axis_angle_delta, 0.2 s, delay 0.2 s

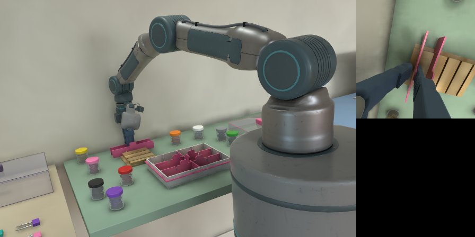R 752 132 36, -1 0 -100, -99 11 1, 10. Base. Camera -428 563 482, 84 -47 -28, -51 -85 -10

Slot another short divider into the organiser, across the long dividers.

position: 0.0 0.0 0.1; gripper: 0.0
